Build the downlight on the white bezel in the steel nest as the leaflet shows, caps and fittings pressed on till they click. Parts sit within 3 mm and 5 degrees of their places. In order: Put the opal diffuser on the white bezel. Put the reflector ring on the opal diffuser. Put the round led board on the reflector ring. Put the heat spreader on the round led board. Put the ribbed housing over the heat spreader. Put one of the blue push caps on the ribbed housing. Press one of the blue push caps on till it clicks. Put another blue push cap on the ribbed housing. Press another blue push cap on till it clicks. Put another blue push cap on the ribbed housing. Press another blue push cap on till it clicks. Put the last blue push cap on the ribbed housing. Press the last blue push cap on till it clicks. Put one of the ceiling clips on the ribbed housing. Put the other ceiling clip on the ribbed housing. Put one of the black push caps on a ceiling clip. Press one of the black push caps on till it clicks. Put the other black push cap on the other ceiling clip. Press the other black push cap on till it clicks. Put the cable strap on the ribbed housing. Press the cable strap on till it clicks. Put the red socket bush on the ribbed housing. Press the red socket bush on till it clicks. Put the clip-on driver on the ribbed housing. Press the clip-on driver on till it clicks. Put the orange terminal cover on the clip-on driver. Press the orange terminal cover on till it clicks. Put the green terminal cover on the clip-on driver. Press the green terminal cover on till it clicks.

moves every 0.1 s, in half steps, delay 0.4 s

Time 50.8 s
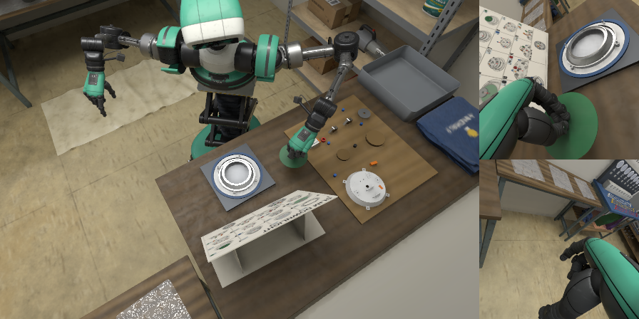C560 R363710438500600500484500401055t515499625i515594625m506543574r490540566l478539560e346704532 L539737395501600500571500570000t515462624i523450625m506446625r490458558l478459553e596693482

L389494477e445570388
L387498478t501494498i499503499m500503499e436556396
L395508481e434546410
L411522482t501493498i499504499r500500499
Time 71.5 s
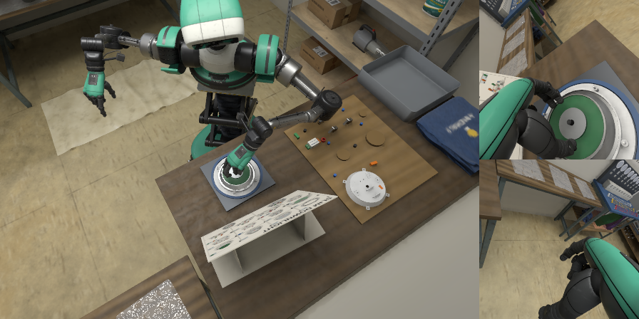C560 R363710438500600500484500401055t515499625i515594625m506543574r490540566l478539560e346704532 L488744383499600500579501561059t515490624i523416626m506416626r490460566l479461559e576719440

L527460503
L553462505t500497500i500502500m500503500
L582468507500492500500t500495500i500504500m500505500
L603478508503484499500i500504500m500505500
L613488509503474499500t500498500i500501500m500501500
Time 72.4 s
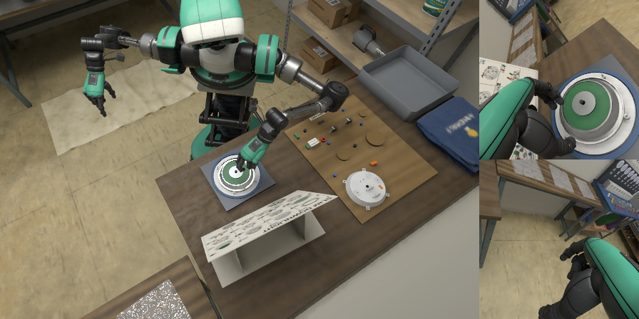C560 R363710438500600500484500401055t515499625i515594625m506543574r490540566l478539560e346704532 L506734385499600500575500567051t516486624i523420626m506420626r490460566l479461560e588711453

L615500493503462499500m500499500
L614502488502462501500e507468560
L613504484500462500500
L613502477499464497500
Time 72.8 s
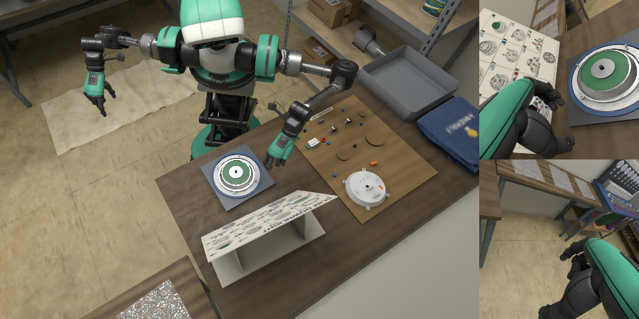C560 R363710438500600500484500401055t515499625i515594625m506543574r490540566l478539560e346704532 L530733385499600500555501583046t515483624i523422625m506423625r490460566l479461559e596699473

L613502473501464498500
L612504470501462498500
L610504468501462498500
L610504463499464497500
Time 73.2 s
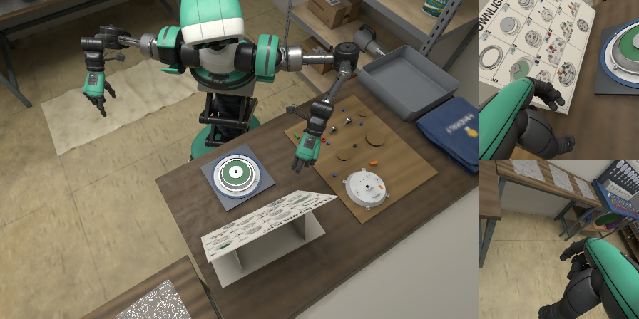C560 R363710438500600500484500401055t515499625i515594625m506543574r490540566l478539560e346704532 L553733383499600500531500595048t515484624i524422625m506421625r490460566l479461560e596693483

L608504461498464499500
L609506459501462498500
L607508458501462498500
L605512458499462497500
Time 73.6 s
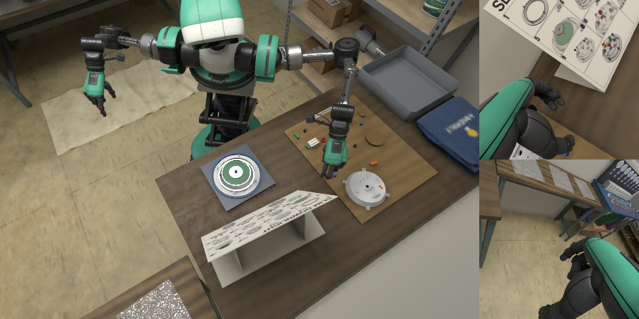C560 R363710438500600500484500401055t515499625i515594625m506543574r490540566l478539560e346704532 L576734377500600500505500600048t515484624i524422625m506421625r490460566l479461560e596693483

L605516460499464497500
L593522464499464497500
L578528470499464497500
L549536479499470497500
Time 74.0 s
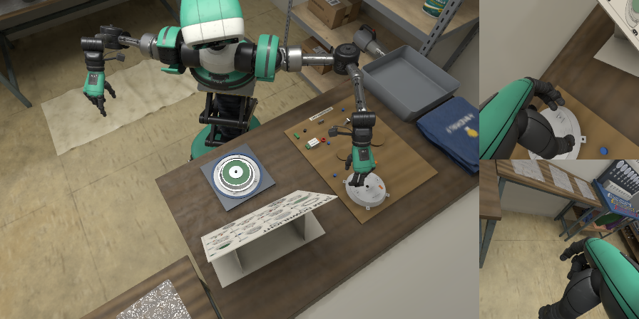C560 R363710438500600500484500401055t515499625i515594625m506543574r490540566l478539560e346704532 L599736369500600500479500598048t515484624i524422625m506421625r490460566l479461560e596698475

L525538488499478497500
L508528494501488498500
L503516499
hold
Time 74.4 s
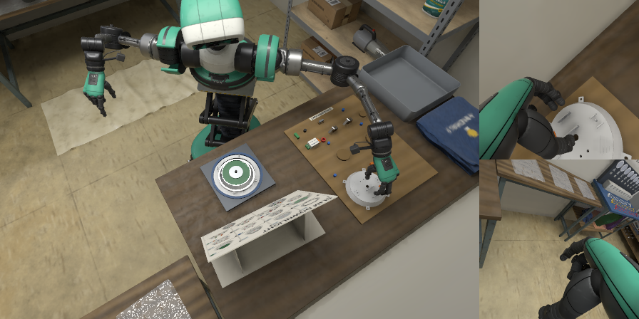C560 R363710438500600500484500401055t515499625i515594625m506543574r490540566l478539560e346704532 L617741362500600500455500589048t515484624i524422625m506421625r490460566l479461560e594704467

hold
hold
L499506502
L499514504500498500500
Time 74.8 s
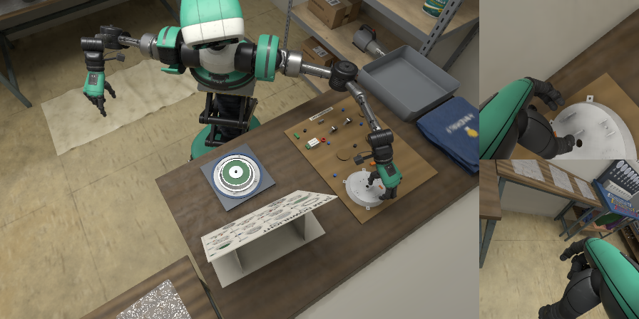C560 R363710438500600500484500401055t515499625i515594625m506543574r490540566l478539560e346704532 L619746361501600501448500585048t515484624i524422625m506421625r490460566l479461560e594705466

L500520506
L501520504
L499516502
L500510500
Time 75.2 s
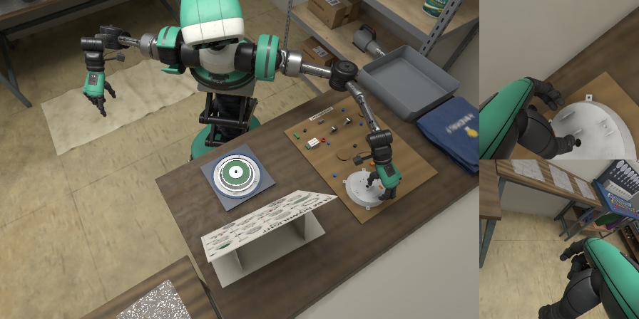C560 R363710438500600500484500401055t515499625i515594625m506543574r490540566l478539560e346704532 L619747362501600501448500585048t515484624i524422625m506421625r490460566l479461560e594705466

L500504500
L500502500
hold
Lt500498500i499503500m500503500
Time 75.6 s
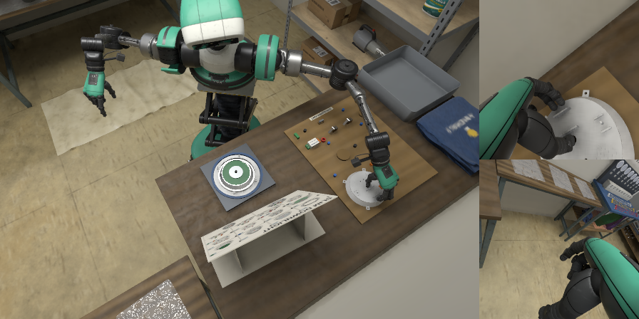C560 R363710438500600500484500401055t515499625i515594625m506543574r490540566l478539560e346704532 L619751362501600500447500585048t515484624i524422625m506421625r490460566l479461560e594705467

Lt500495500i500505500m500505500
Lm500505500
Li500505500m500505500
Lt500497500i500505500m500505500
Lt500497500m500505500
Lt500497500i500504500m500505500
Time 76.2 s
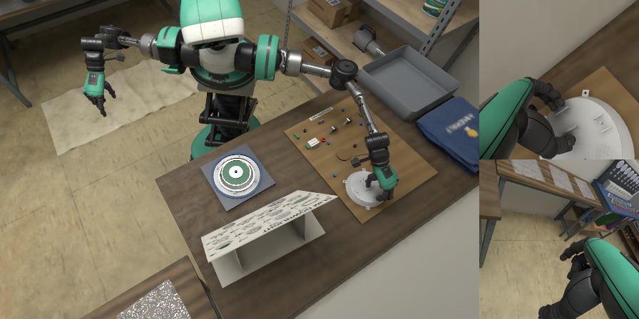C560 R363710438500600500484500401055t515499625i515594625m506543574r490540566l478539560e346704532 L619751362501600500447500585042t515482624i524425625m506424625r490460566l479461560e594705467

Lt500501500i499500500m500501500
Lt500494499i499503499m500503499r500500499l500500499
Lt501487498i499506499m500505498r500500497l501500497
Lt501483496i499508498m500507497
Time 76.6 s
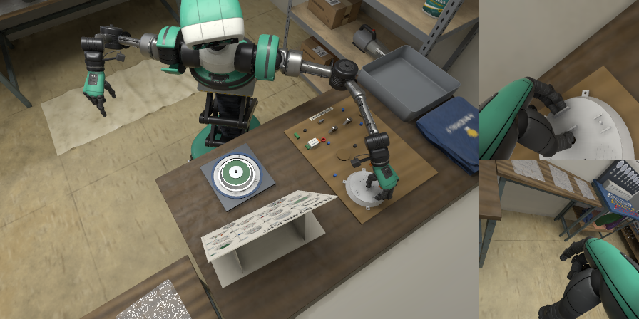C560 R363710438500600500484500401055t515499625i515594625m506543574r490540566l478539560e346704532 L619751362501600500447500585035t515480624i524429625m506430625r490460566l479461560e594705467

Lr500500497
Lt501483496i499509498m499509497r500500497l501500497
Lr500500497
Lr500500497
L500498500r500500497l500500498
L500488500
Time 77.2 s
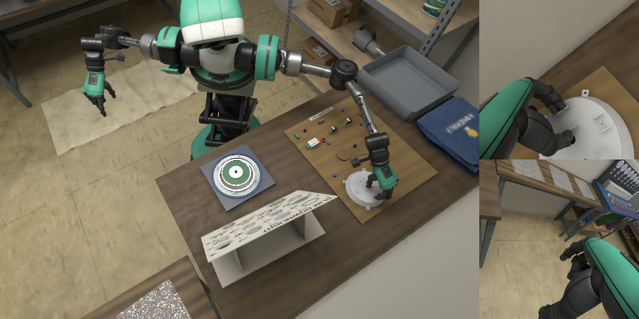C560 R363710438500600500484500401055t515499625i515594625m506543574r490540566l478539560e346704532 L619751362501600500447500585032t515477624i523430625m506430625r490460563l479461557e594705467

L500476500m500508498r500499497l500500498
L500456500
L499440502
L499434502r499499499l500499499
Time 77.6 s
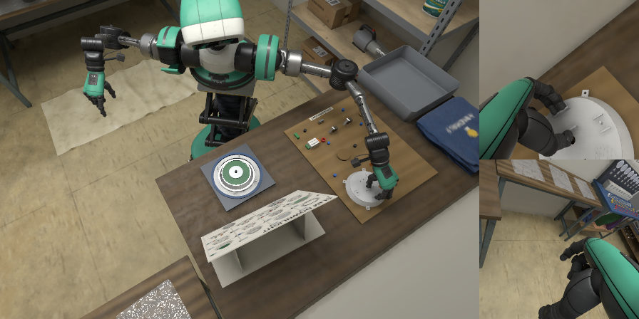C560 R363710438500600500484500401055t515499625i515594625m506543574r490540566l478539560e346704532 L619751362501600501447500585032t515478624i523431625m506431625r491460559l479461554e594705467

L500440500
L500458500
L500474500r500499499l500499499
L500488500
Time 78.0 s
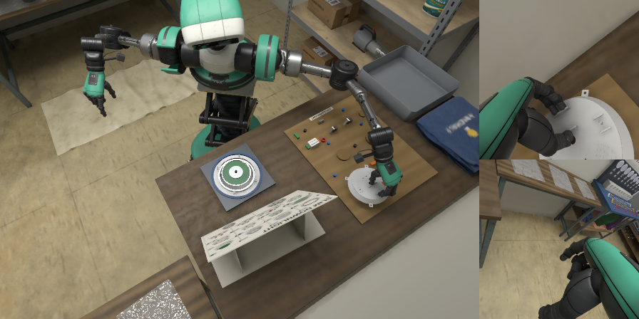C560 R363710438500600500484500401055t515499625i515594625m506543574r490540566l478539560e346704532 L619740362501600500447500585032t515478624i523431625m506430625r490459557l479461552e594705466

L500494500
hold
hold
hold
